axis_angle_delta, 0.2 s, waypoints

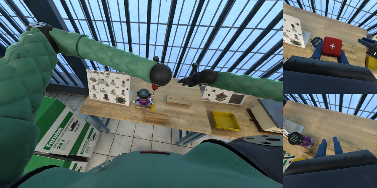R 598 -382 308, 65 18 -74, 26 -97 0, 23. L 542 -165 407, 65 -16 -74, -25 -97 0, 42. Base. Head -8 52. Camera 136 -18 811, 60 -8 -79, -14 -99 0

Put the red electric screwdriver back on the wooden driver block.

right position: 0.0 0.1 0.0
left position: -3.7 -3.4 -2.5; rotation: -0.25 0.09 -0.96 0.7; gripper: 3.2
base: 0.0 0.0 0.0
